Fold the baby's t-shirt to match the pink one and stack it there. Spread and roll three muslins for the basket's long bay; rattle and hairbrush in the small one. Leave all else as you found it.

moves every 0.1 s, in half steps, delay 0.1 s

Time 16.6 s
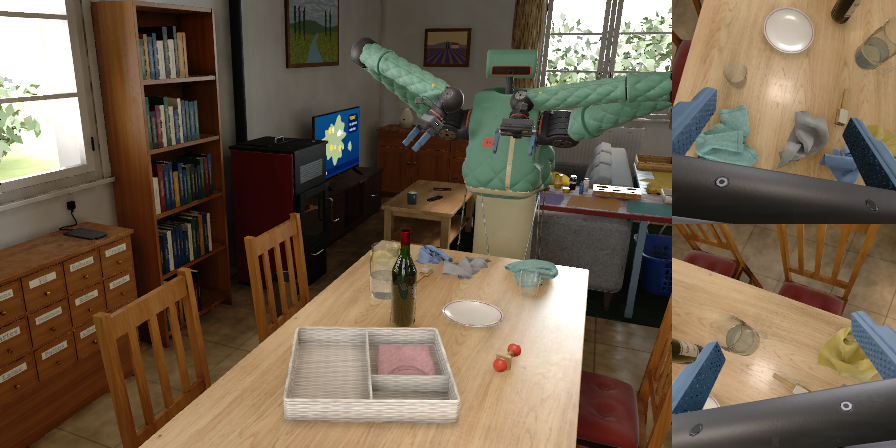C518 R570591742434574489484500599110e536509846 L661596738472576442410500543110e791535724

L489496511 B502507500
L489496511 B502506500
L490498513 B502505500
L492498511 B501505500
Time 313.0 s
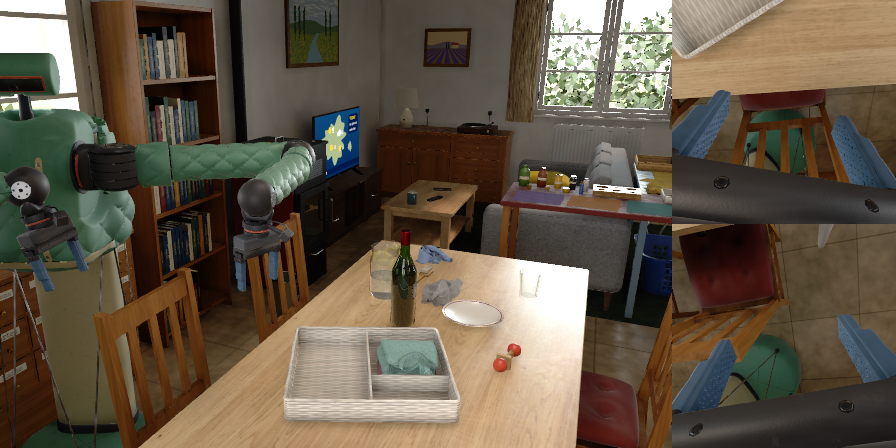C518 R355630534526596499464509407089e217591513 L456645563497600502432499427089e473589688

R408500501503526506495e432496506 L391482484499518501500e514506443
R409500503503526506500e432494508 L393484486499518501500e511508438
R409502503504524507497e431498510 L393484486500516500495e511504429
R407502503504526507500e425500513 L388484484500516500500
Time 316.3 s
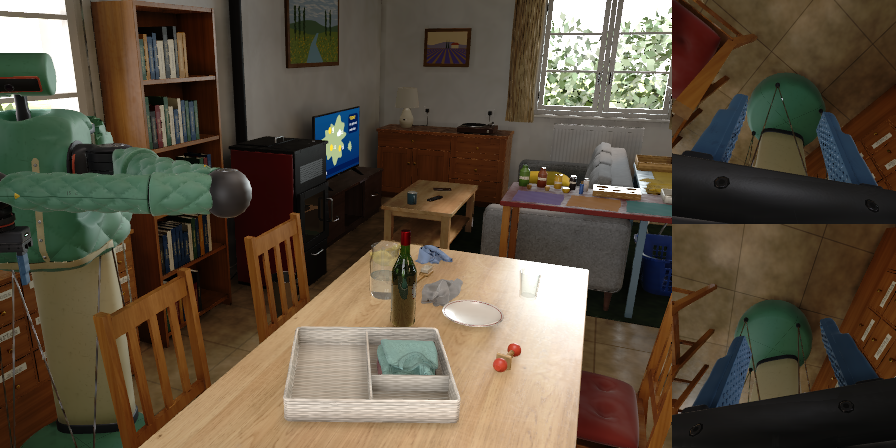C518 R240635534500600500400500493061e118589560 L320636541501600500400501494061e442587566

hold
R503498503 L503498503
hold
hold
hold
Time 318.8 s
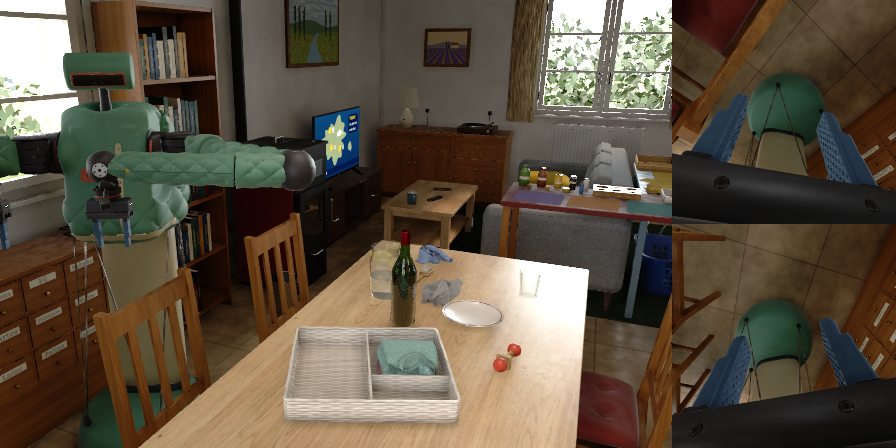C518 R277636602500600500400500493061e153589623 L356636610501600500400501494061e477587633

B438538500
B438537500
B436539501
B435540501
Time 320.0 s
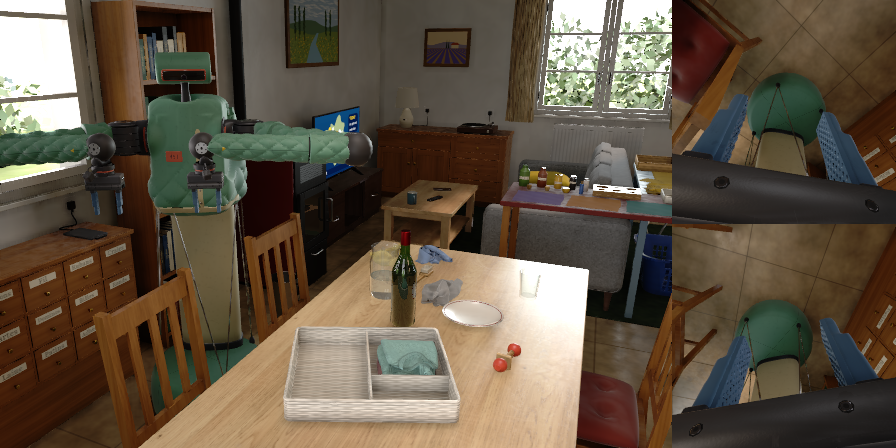C518 R322636688500600500400500492061e198589708 L401636696501600500400501493061e522587719

B439537501
B438538501
B442536500
B443535501
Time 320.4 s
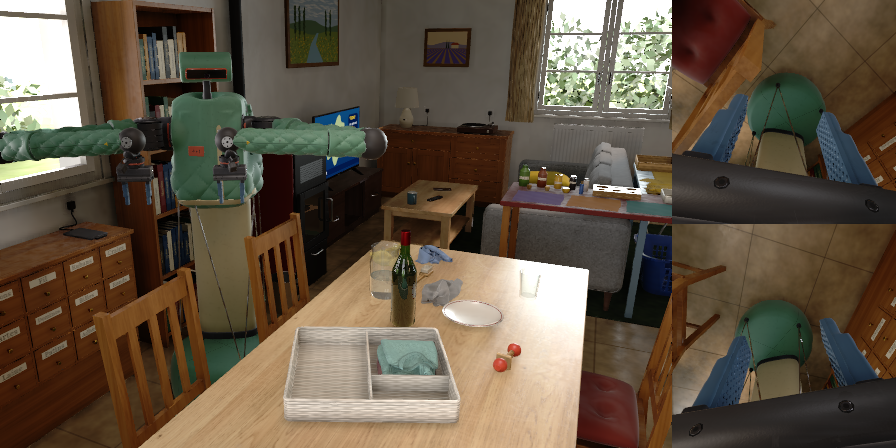C518 R335635713500600500400500492061e212589736 L414636721500600500400500493061e536587747

B445533501
B447532500
B448531500
B451530501
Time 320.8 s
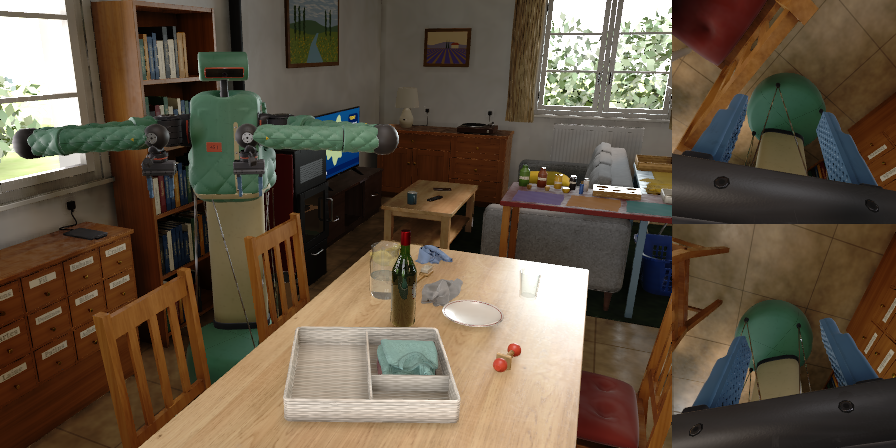C518 R349636740500600500400500492061e225589760 L428636748500600500400500493061e549587772

B454528501
B457526500
B460525500
B463523500
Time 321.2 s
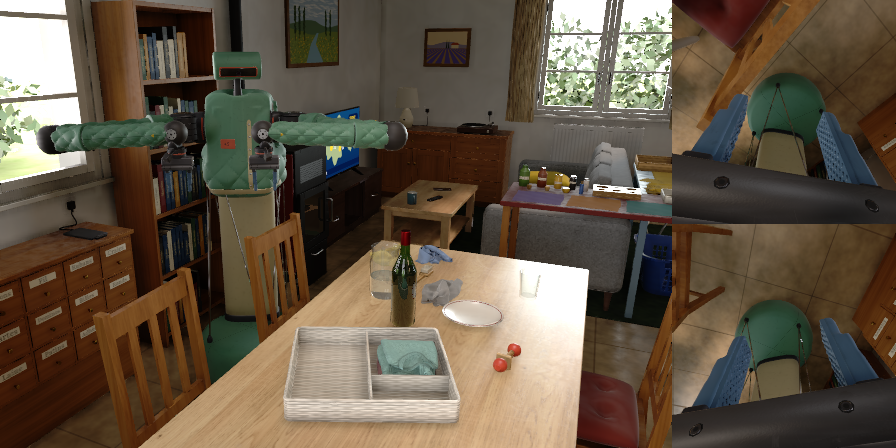C518 R360636760500600500400500492061e235589781 L439636769500600500400500493061e560587793

B467520501
B470518501
B473516500
B477514500
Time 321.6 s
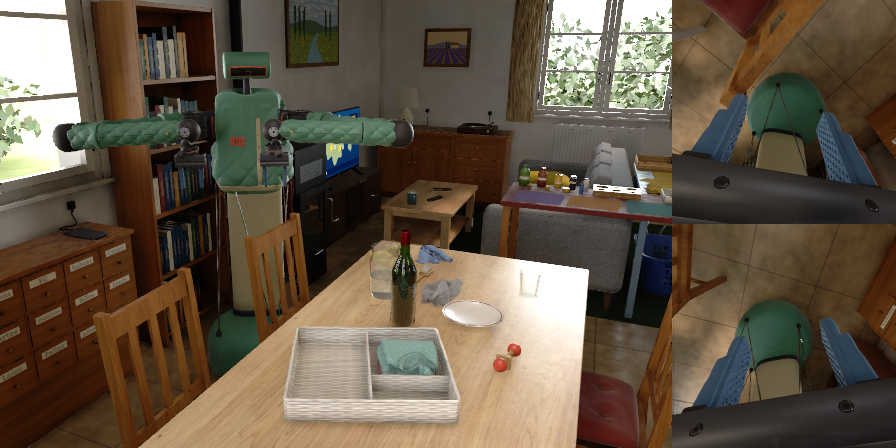C518 R367636775500600500400500491061e243589796 L447636783500600500400500493061e568587809

B481512500
B484510500
B488507500
B492505500
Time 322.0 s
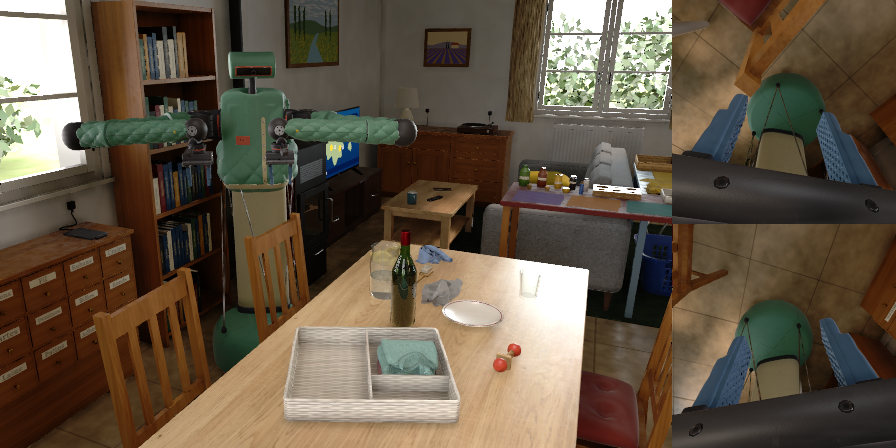C518 R372636783500600500400500491061e248589805 L451636792500600500400500493061e572587818

hold
B499502500
B500506500
B501513500
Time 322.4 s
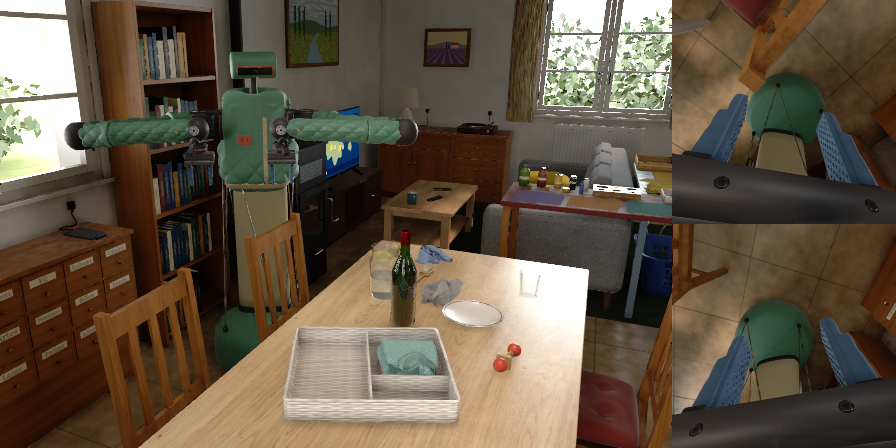C518 R373636785500600500400500491061e249589807 L452636793501600500400501493061e574587821

B501520500
B501526500
B501533500
B502540501
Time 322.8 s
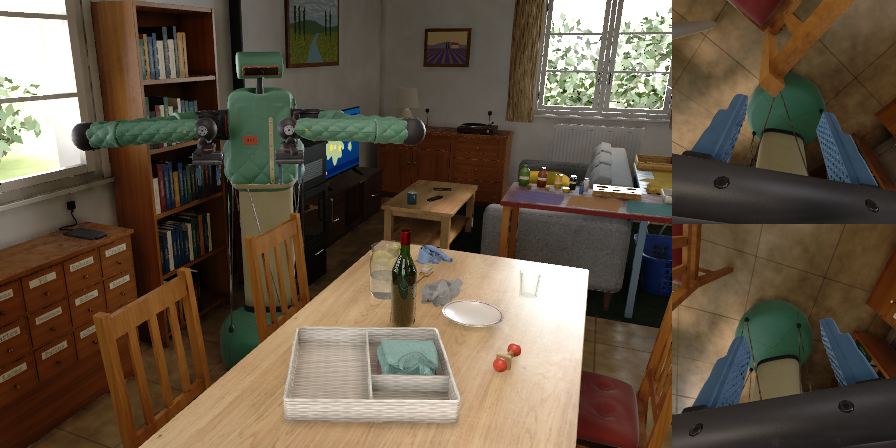C518 R382636785500600500400500491061e258589807 L461636794501600500400501493061e582587822

B502545501
B502549500
B502554500
B502558501
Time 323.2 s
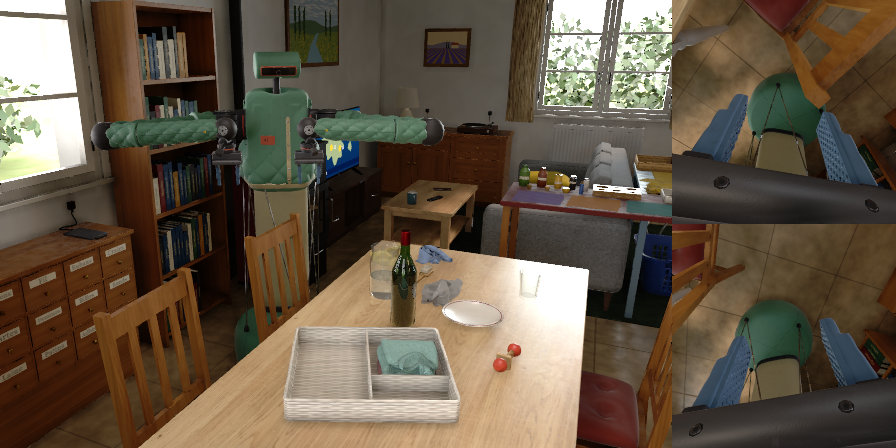C518 R399636786500600500400500491061e276589808 L478636795501600500400501492061e601587822

B502561501
B502562501
B502566501
B502566501
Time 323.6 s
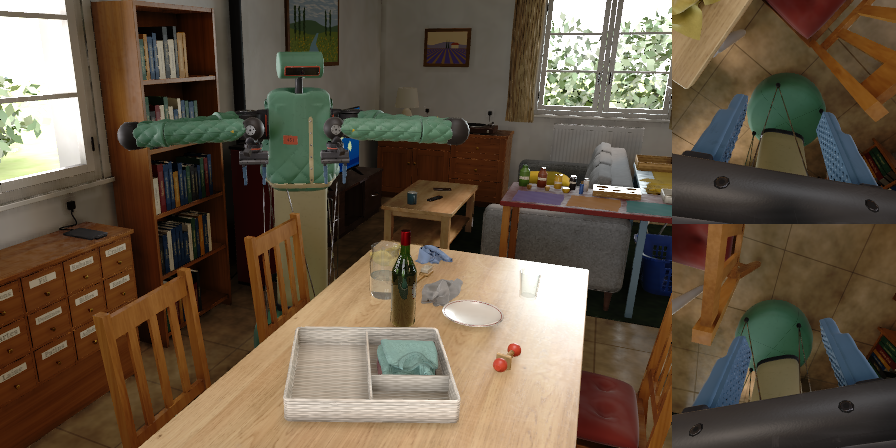C518 R429636787500600500400500491061e302589809 L508636796501600500400501492061e626587824

B502566501
B503565501
B503562500
B502561500
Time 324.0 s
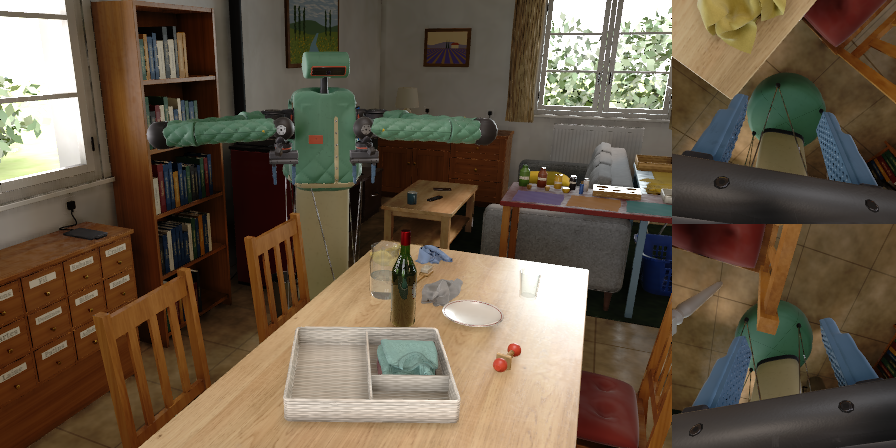C518 R454635789500600500400500491061e330589810 L533636798500600500400500492061e655587825

B502558501
B502554501
B502551501
B501545500
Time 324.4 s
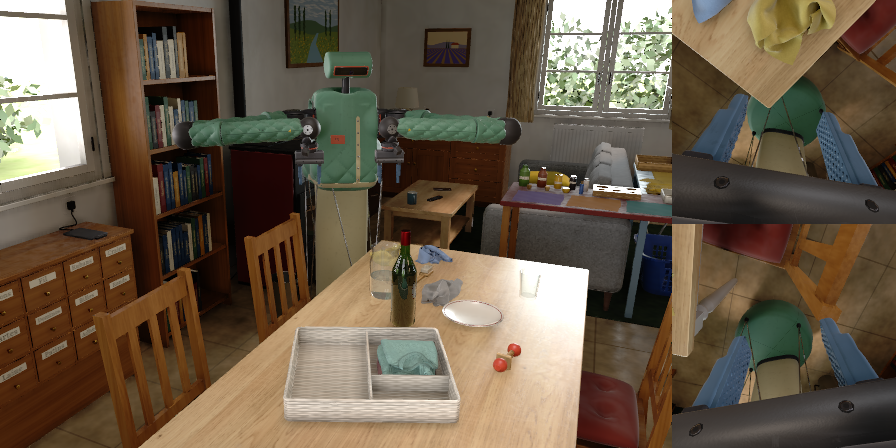C518 R482635790500600500400500491061e355589812 L561636799500600500400500492061e680587827

B501540500
B501534500
B501527501
B501519501
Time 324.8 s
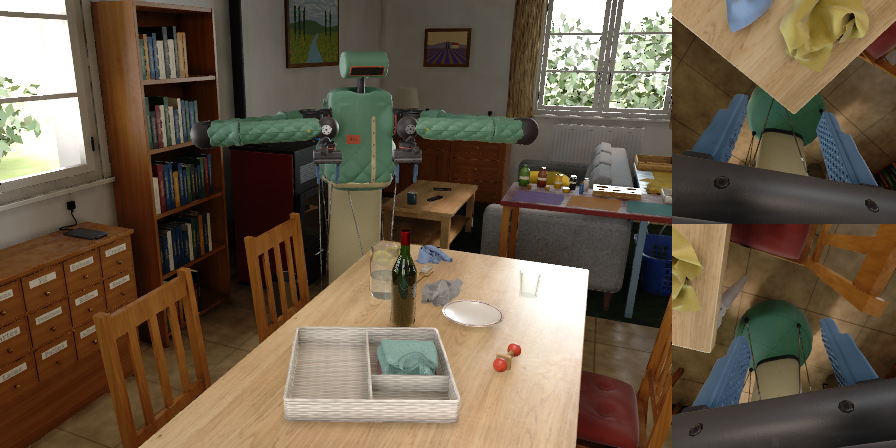C518 R498635791500600500400500491061e373589813 L577636800500600500400500492061e697587828

B501513500
hold
B500505498
B500509494
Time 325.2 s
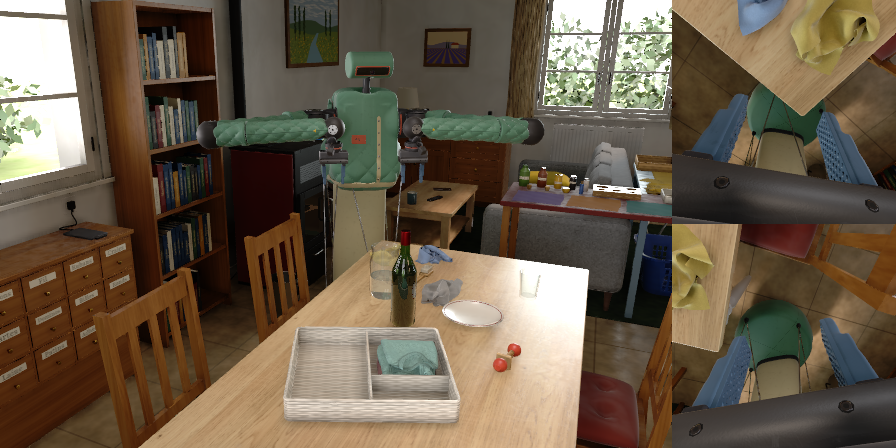C518 R503636791500600500400500491061e379589813 L582636800500600500400500492061e703587828

B499516487
B499525482
B500532477
B500539472
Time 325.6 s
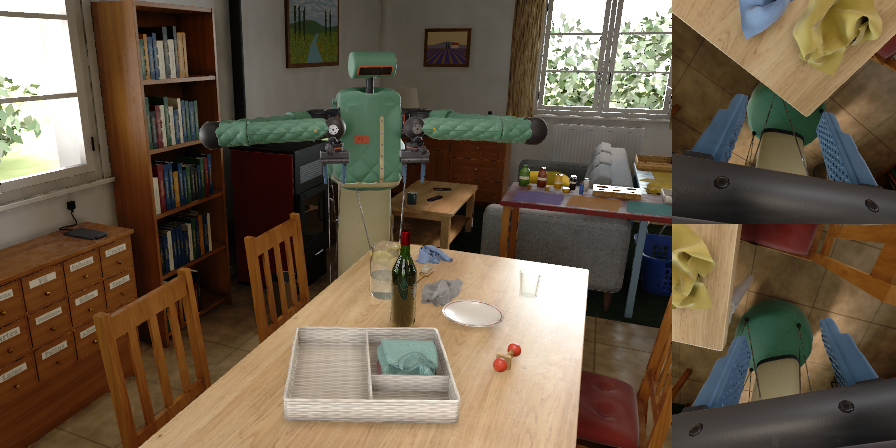C518 R505636794500600500400500495061e382589818 L584636800501600500400501496061e707587824

B500545469
B500551465
B500555461
B500559459
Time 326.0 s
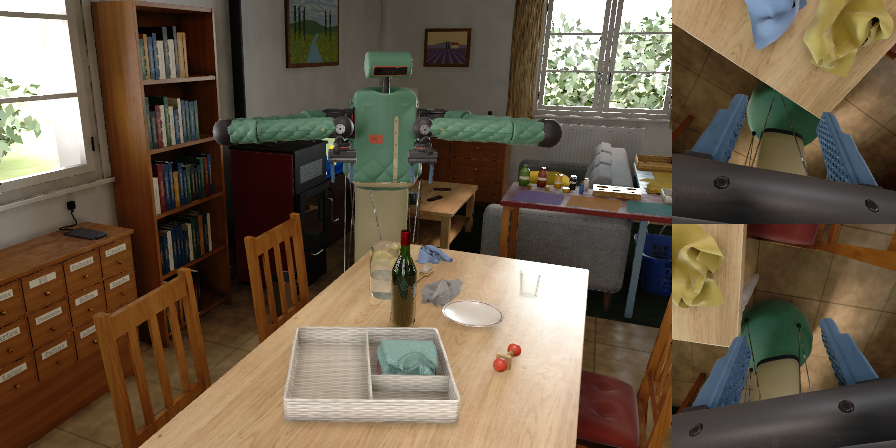C518 R511636798500600500400500503061e392589835 L591636797501600500400501504061e716587810

B501563456
B501563456
B500564456
B500563456
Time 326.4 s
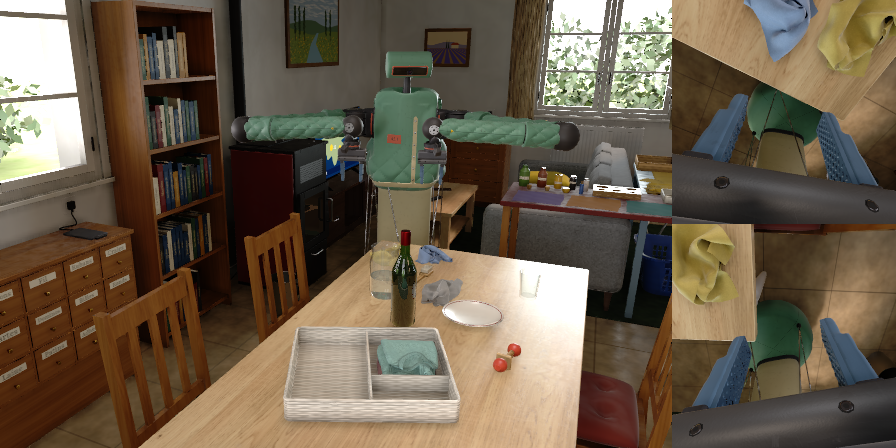C518 R522636804500600500402500517061e407589855 L601636792501600500402500519061e725587790

B501561457
B501559459
B500555462
B500551465
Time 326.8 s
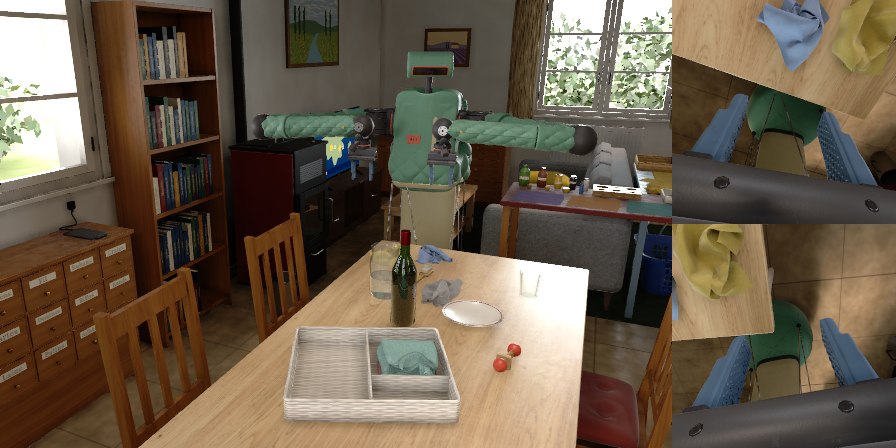C518 R533636809500600500405500530061e425589874 L610636787500600500405500531061e732587768

B500545468
B500539472
B500533477
B500525483
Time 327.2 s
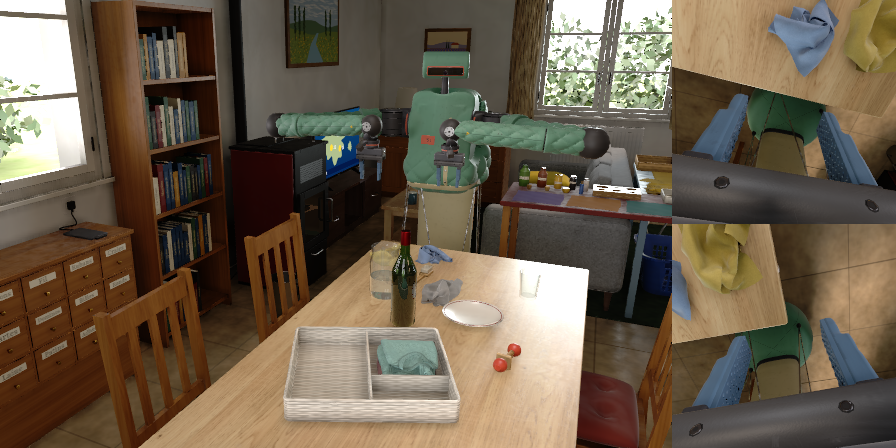C518 R541635811500600500408500538061e440589887 L615636782500600500408500539061e735587752

B500517488
B500510493
B500506498
B499509500
